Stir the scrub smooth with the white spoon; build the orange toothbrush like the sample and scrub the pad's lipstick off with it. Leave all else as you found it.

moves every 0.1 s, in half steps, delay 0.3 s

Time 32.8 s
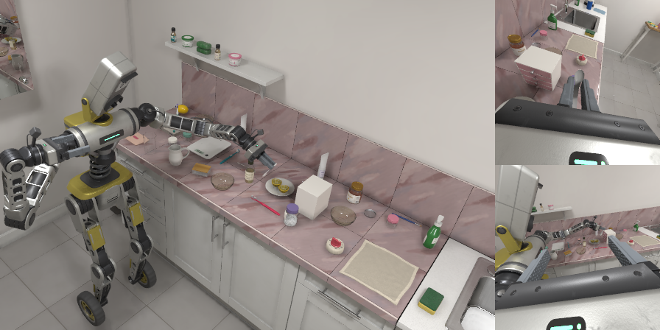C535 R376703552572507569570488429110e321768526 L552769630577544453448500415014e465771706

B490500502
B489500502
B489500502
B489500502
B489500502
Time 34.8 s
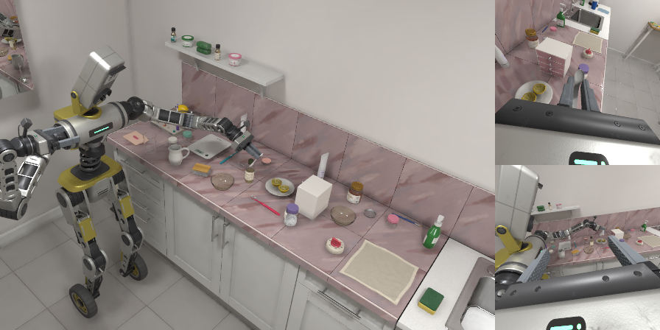C535 R363703565570507571572488431110e309768538 L538769647578544455450500413014e449771721

hold
hold
hold
hold
hold
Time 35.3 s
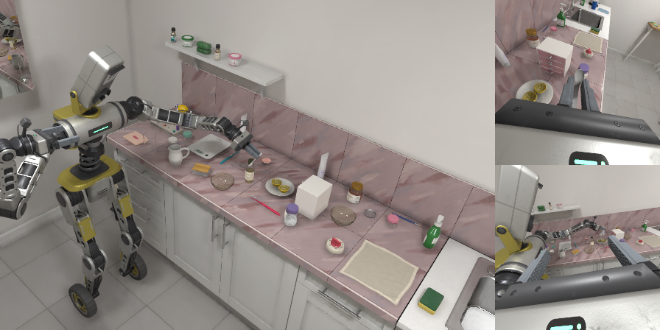C535 R363703565570507571572488431110e309768538 L537770647578544455450500413014e448771722

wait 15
B495500499
B481500497
B466500495
B456501494
B455500494
B464500495
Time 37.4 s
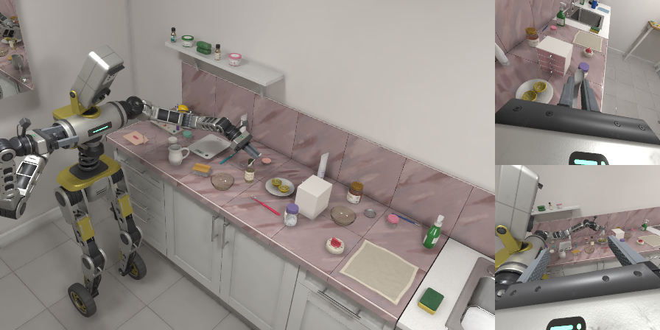C535 R359703567570507571571488431110e302768543 L534770649577544455449500414014e443771725

B482500497
B497500503
B502500514
B502500526
L498496506 B501500538
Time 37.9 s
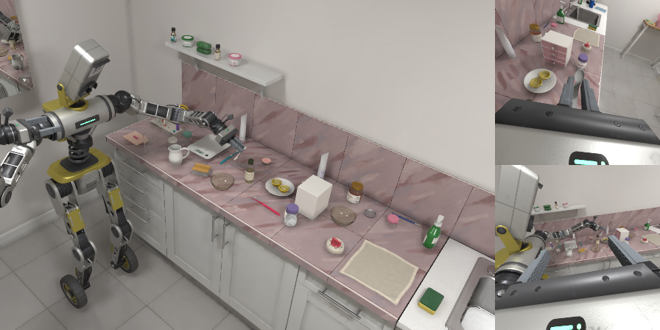C535 R342702580572507570570487429110e289768553 L519769658577543453448500415014e432771734

B500500549
R504500500 L502502502 B499500558
L500502502 B499500565
L498500504 B500500571
B500500575
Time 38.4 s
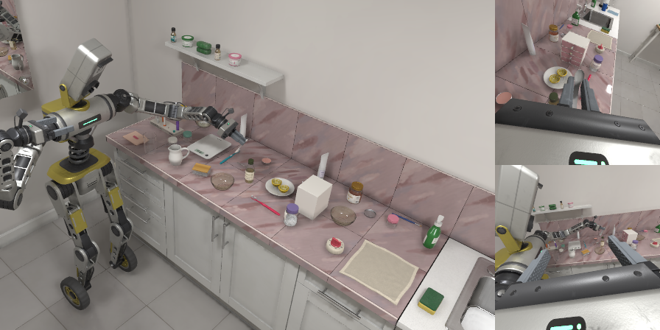C535 R356703582562507579579488439110e308768549 L520769683582544464460500408014e422771750

B500500577
R500500502 B500500577
B500500575
B500500570
B500500564
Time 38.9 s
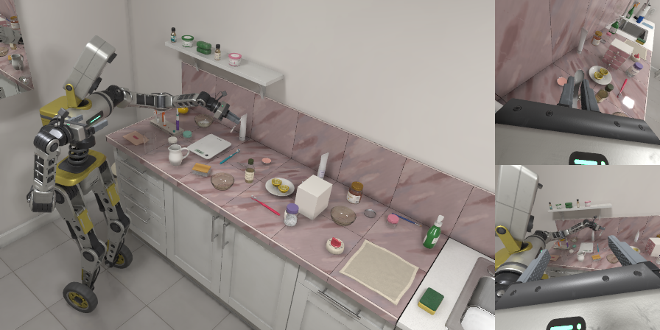C535 R380703595538507592592488463110e344768549 L510769737589544488486500401014e397771774

B500500556
R500500498 B500500546
L502500498 B500500535
B500500524
R498500498 L502500498 B500500512
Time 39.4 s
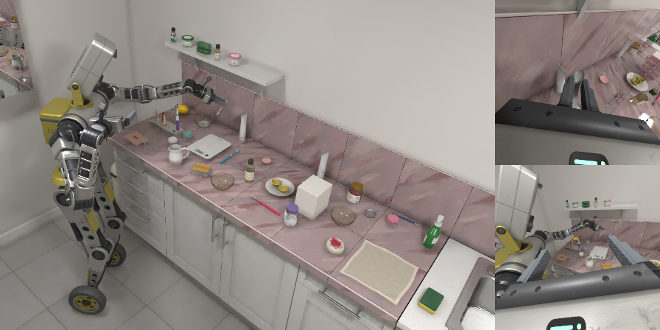C535 R397703611514507599598488487110e371768557 L489770781589544509511500401014e372771789

R498500498 L502500496
hold
hold
hold
L491516523
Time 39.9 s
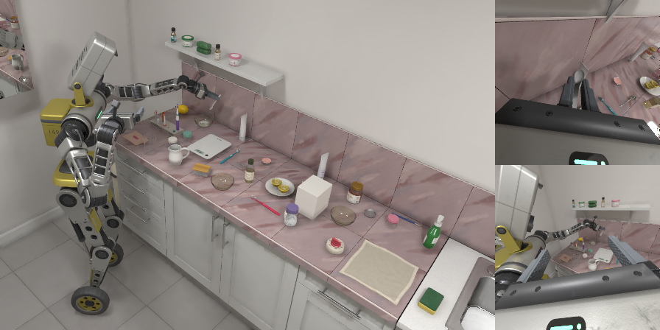C535 R401703615508507599599488493110e376768560 L482770790589544515517500401014e367771790

L483532547
L476548572
L473554582
L471558586
L471558588
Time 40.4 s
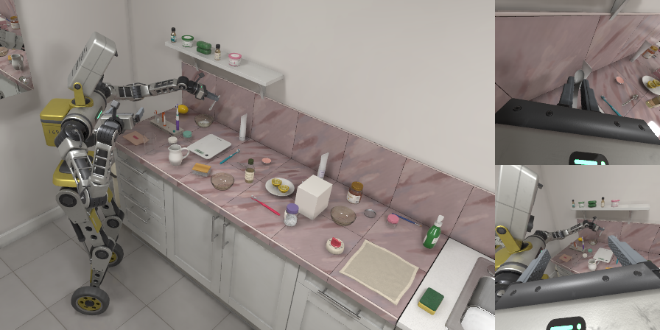C535 R401703615508507599599488493110e376768560 L480774796589544515517500401014e361771793

L471560586500502500500
L472562578
L483566549
L493564518
L498542502
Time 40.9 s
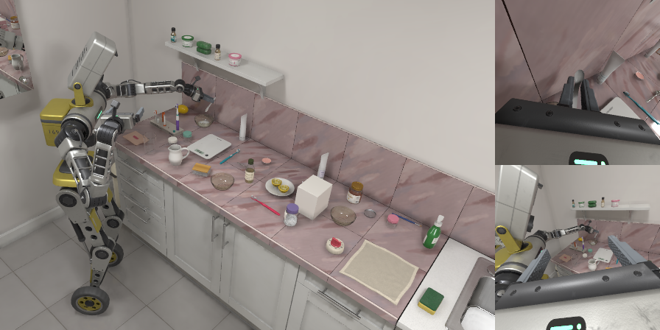C535 R401703615508507599599488493110e376768560 L472790819589544514516500401014e353769797

hold
hold
hold
hold
L500522500
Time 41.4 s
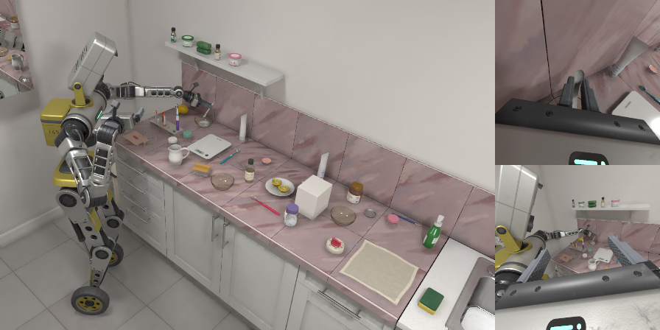C535 R400703615508507599599488493110e376768560 L471801824589544514516500401014e353772796

L498546498
L502554494
L505546490
L497534486
L485524487
L476512499
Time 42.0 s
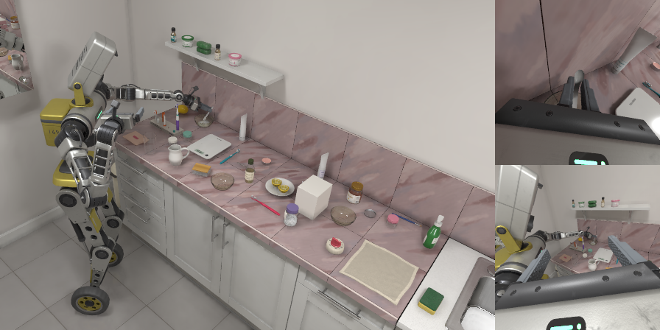C535 R401703615508507599599488493110e376768560 L471809823589544514516500401014e354776793

L473506516
L484504533
L501502544
L528498534
L547500515
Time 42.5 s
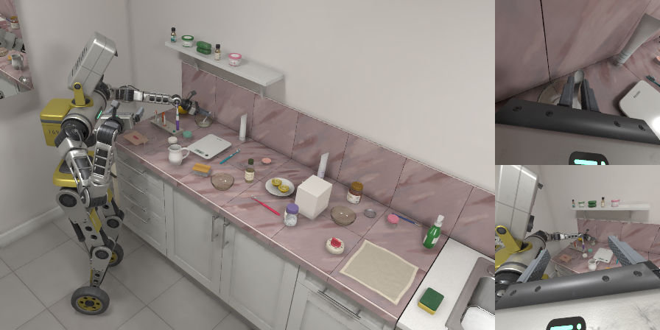C535 R400703615508507599599488493110e376768560 L466814823589544514516500401014e350776794

L549500487
L536500464
L511498453
L487500453
L464502464
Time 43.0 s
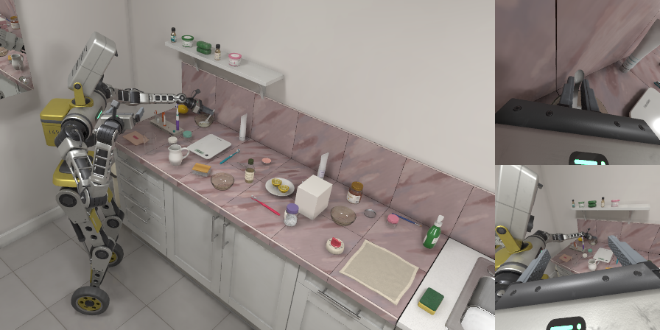C535 R401703615508507599599488493110e376768560 L475814827589544514516500401014e362779789

L451500483
L453498511
L464500532
L489500547
L511500551
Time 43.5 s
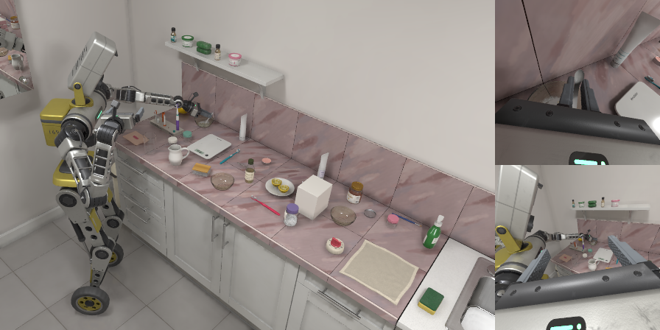C535 R401703615508507599599488493110e376768560 L468814818589544514516500401014e350775795

L536500536
L549502515
L549500487
L536500466
L511498453
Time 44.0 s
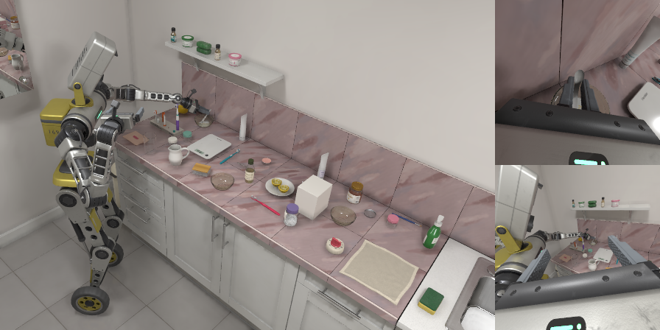C535 R400703615508507599599488493110e376768560 L470814829589544514515499401014e358777791

L489498451
L464500464
L451502483
L453500511
L464500532
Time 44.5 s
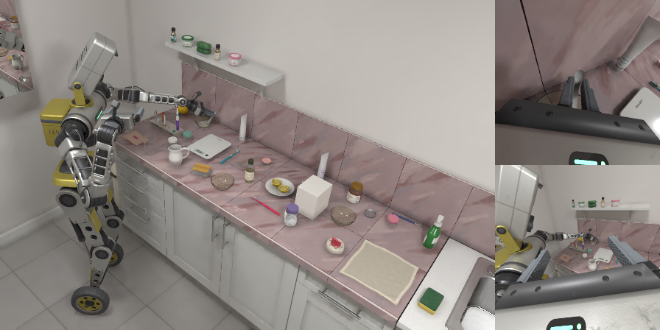C535 R401703615508507599599488493110e376768560 L474814819589544514516500401014e355775794

L487500545
L509498550
L528500530
L540502504
L539500486
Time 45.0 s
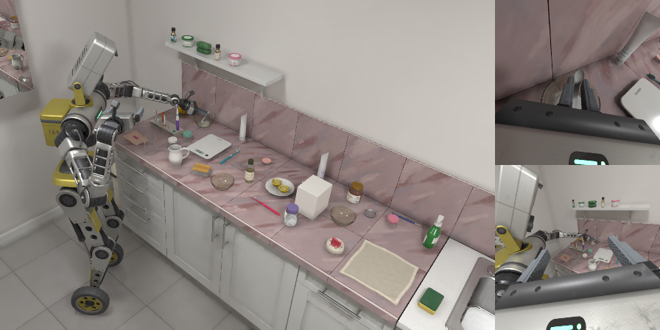C535 R400703615508507599599488493110e376768560 L465814825589544514516500401014e351772796

L531500476
L512500471
L496500468
L479500475
L467500486
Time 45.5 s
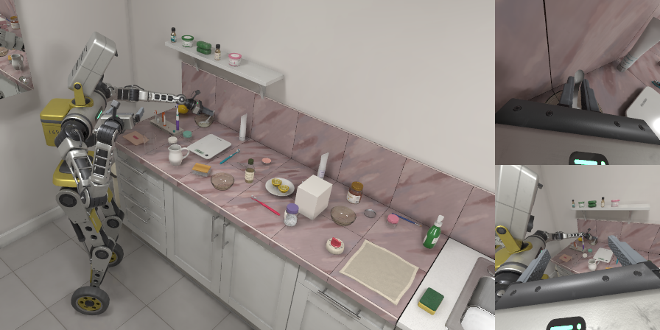C535 R401703615508507599599488493110e376768560 L474814824589544514516500401014e359774793

L462500502
L461498516
L476500529
L500500538
L522500537
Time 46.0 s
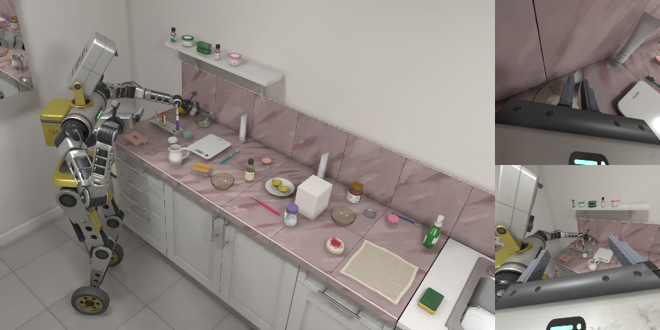C535 R401703615508507599599488493110e376768560 L467814821589544514516500401014e350769798

L540500526
L543500514
L526500504
hold
hold
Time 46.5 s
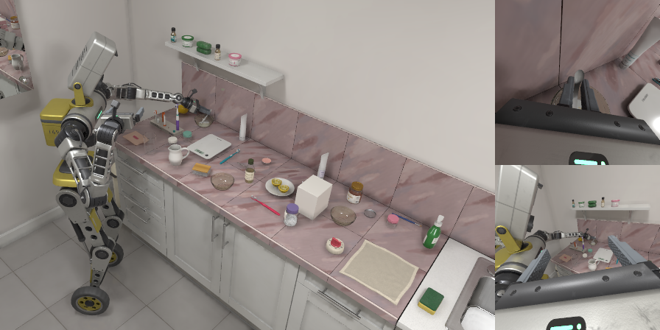C535 R401703615508507599599488493110e376768560 L471814829589544514515499401014e359775792

hold
hold
hold
L515500479
L526502458
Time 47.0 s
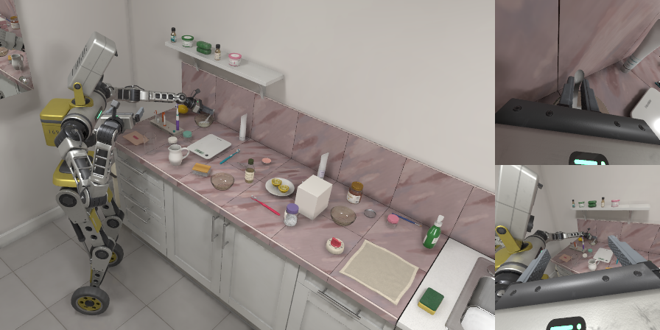C535 R401703615508507599599488493110e376768560 L473814829589544514516500401014e360775792

L513500449
L487500453
L462500466
L449502483
L452500509
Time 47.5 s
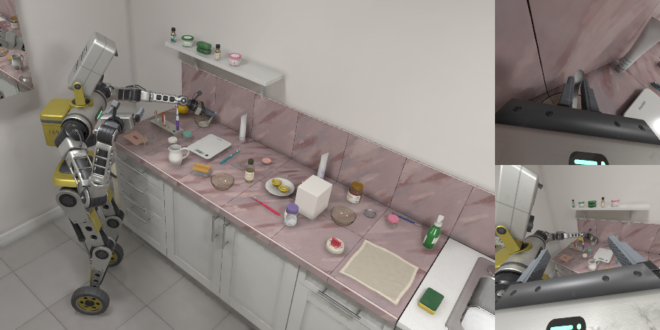C535 R401703615508507599599488493110e376768560 L475814821589544514516501401014e358772794

L464500530
L482500537
L502498534e512494499
L514498529e518512491
L516500527
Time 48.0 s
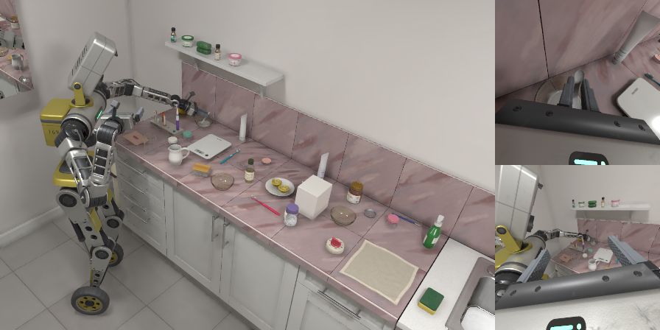C535 R400703615508507599599488493110e376768560 L464814822589544514516500401014e350765799

L527502518
L545500509
L547500487
L538500468
L518498465
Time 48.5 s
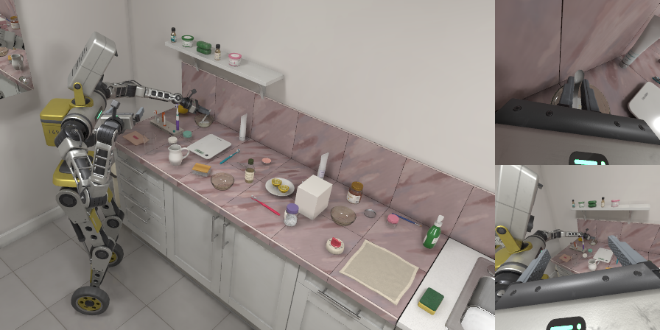C535 R400703615508507599599488493110e376768560 L470814829589544514515500401015e358771794

L498500466500498500500
L488502471
L478500473
L463502478e457494517
L452500495500500498500e453490519
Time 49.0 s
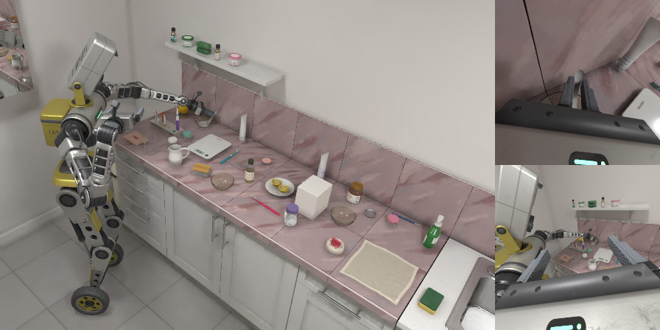C535 R401703615508507599599488493110e376768560 L475814821589544515516501401014e360766795

L459498514e467478516
L470500528498502500500e491460513
L487504523e511462509
L501506518e522468503
L505502518e528468500
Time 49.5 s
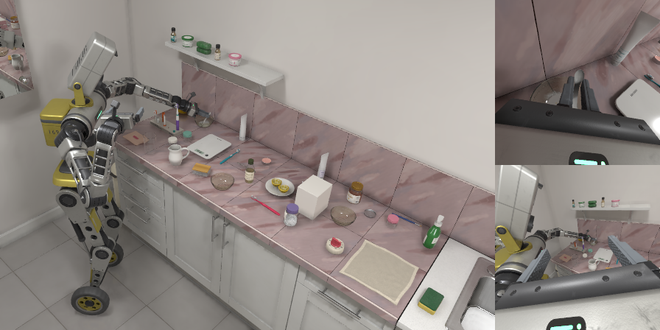C535 R400703615508507599599488493110e376768560 L466814820589543514516500401014e352761799

L503496524e526468498
L501498524500498500500e518478497
L505500518
L511502515
L531502512
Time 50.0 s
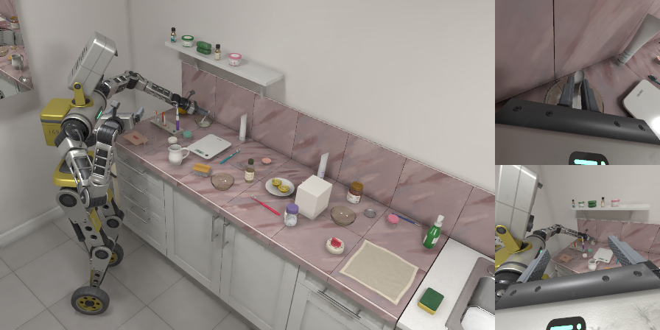C535 R401703615508507599599488493110e376768560 L466814826589543514516499401014e358754799

L548500501
L549498479502500502500
L532500466
L506502470
L489504475498500500500
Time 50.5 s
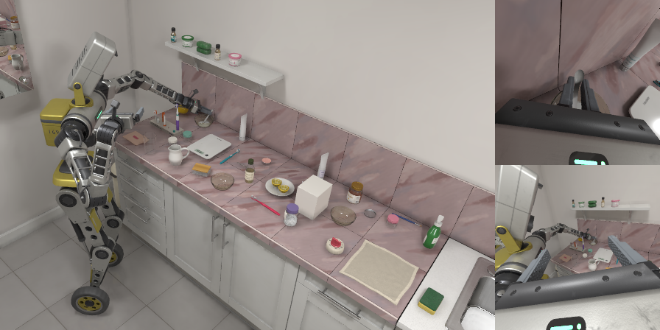C535 R401703615508507599599488493110e376768560 L473814828589543514516499401015e368753795

L483504479
L477500483
L469498490
L468494500502500498500
L473494516
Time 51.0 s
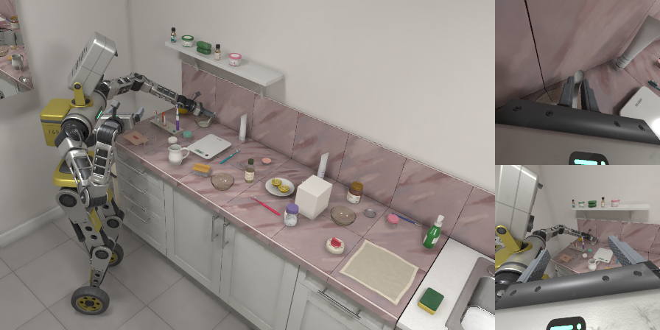C535 R401703615508507599599488493110e376768560 L473815820589544514516499401014e361759797

L483498523
L499498524
L507500526
L518500527
L530502526
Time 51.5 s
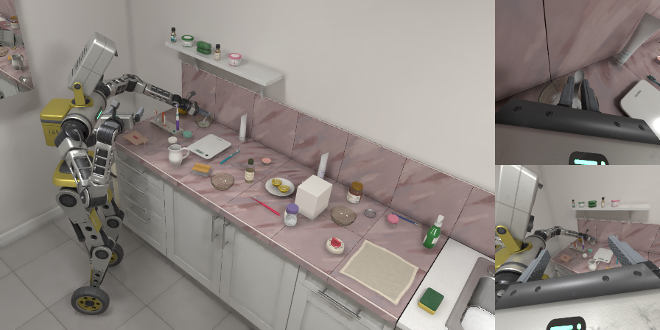C535 R400703615508507599599488493110e376768560 L467815823589543514516500401014e356758799

L539500508
L539498480
L524502465
L504504464
L492504466
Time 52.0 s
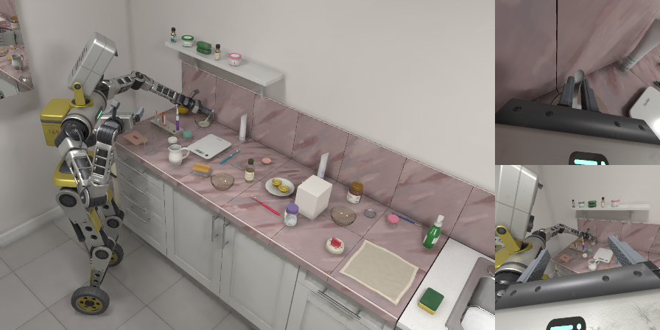C535 R401703615508507599599488493110e376768560 L474814827589543514516500401014e368754795

L484500471
L469498480
L455494493
L455494513
L464496530
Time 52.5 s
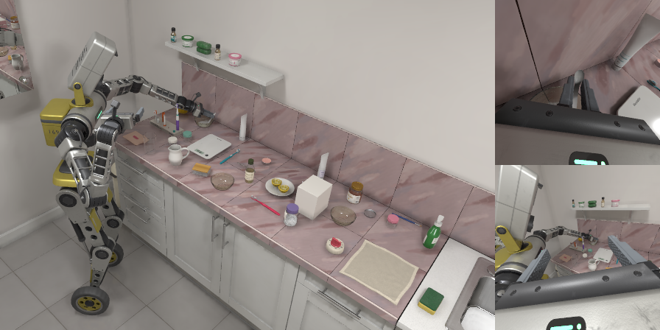C535 R401703615508507599599488493110e376768560 L473815818589544514516500401014e358763797

L482502533498500500500
L500502532
L510500531
L514500529
L529500520
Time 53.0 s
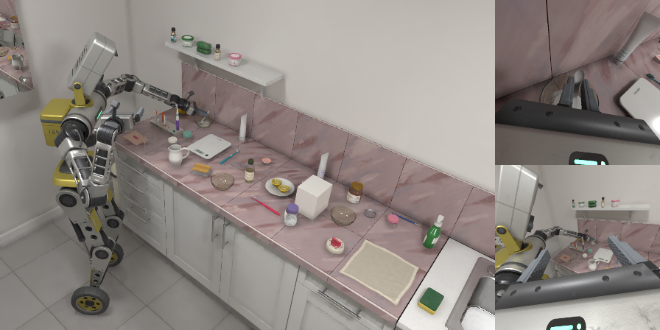C535 R400703615508507599599488493110e376768560 L465815823589543514516499401014e354758800

L545500513
L534500504
L512500501
hold
hold
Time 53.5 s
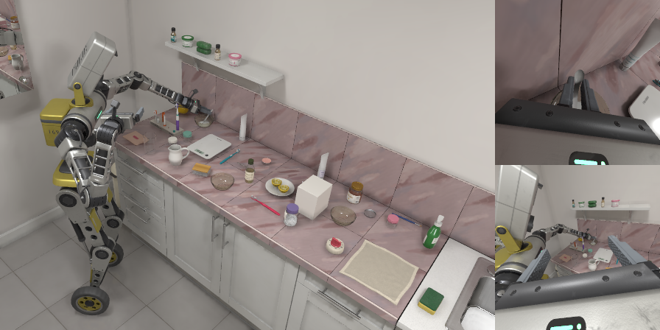C535 R401703615508507599599488493110e376768560 L472814829589543514516499401014e367754795

hold
L515500481
L524500463
L516502459
L496502466
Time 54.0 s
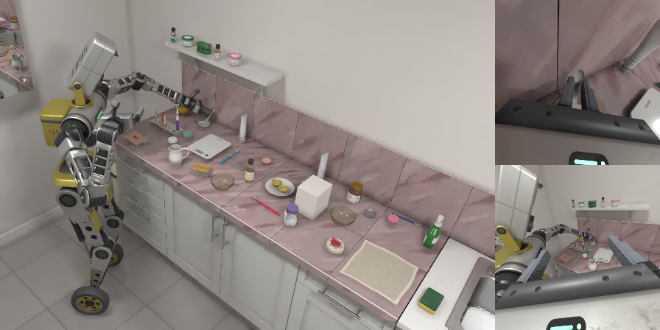C535 R401703615508507599599488493110e376768560 L473814829589543514516500401014e367755795

L486502471
L479500475
L463498484
L454496503
L457494525
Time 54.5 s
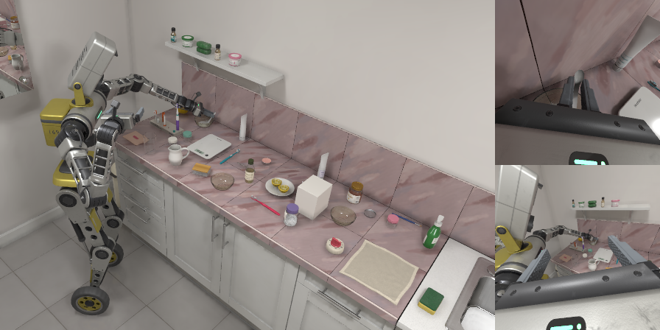C535 R400703615508507599599488493110e376768560 L474815819589544514516499401014e360761797

L472498534
L492500535
L508500532
L514498529
L521500523
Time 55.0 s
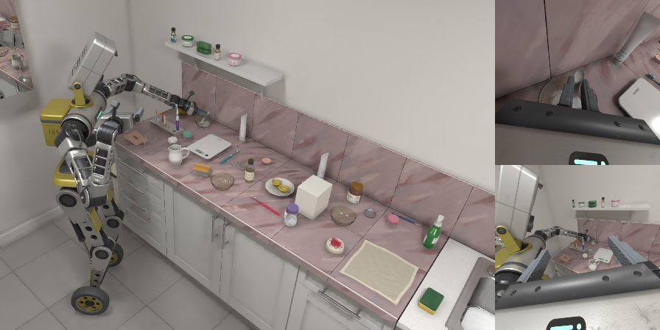C535 R400703615508507599599488493110e376768560 L464815823589544514516500401014e353758800

L537502516
L548500499
L545500475
L526502460
L504504462
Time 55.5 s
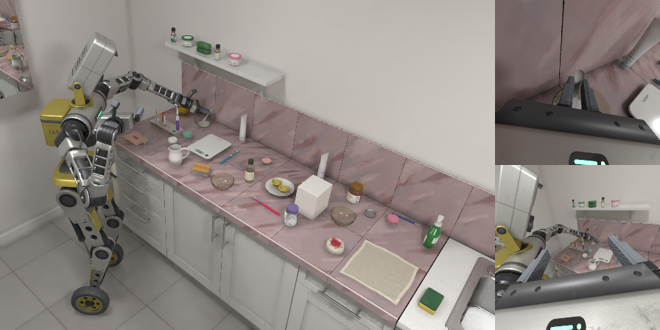C535 R400703615508507599599488493110e376768560 L471814829589543514516499401014e366755796

L490502467
L482500471
L467500480
L452498495
L455494517
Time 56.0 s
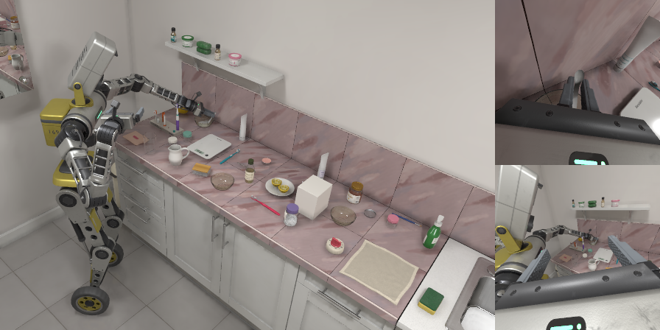C535 R401703615508507599599488493110e376768560 L474814820589544514516499401014e361760797

L466496534
L486500537
L504502532
L514500529
L521500525
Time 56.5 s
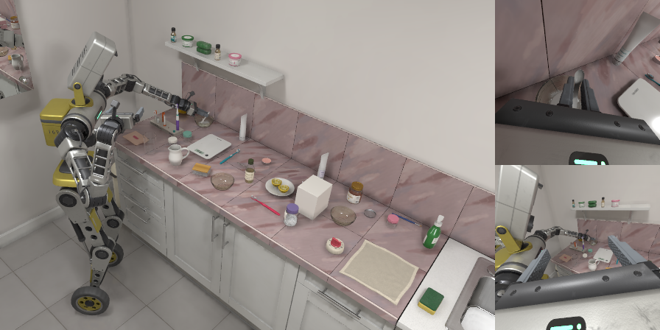C535 R400703615508507599599488493110e376768560 L464814823589544514516500401014e353758800

L537500518
L548500501
L545498477
L526502462
L498504462
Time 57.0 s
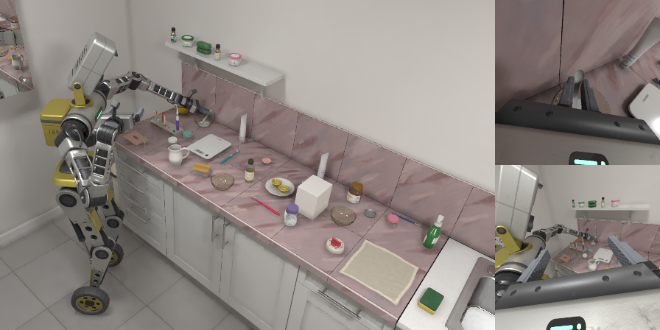C535 R400703615508507599599488493110e376768560 L471814829589543514516499401014e365755796

L476502467
L465498482
L465498492
L480498497
L494498498
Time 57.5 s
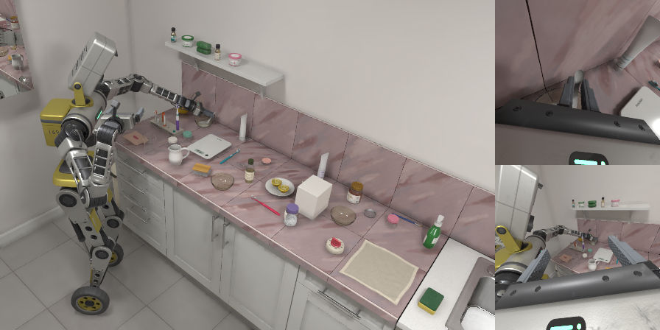C535 R401703615508507599599488493110e376768560 L472815820589544514516499401014e359760798

hold
hold
hold
L500500500
L500492500
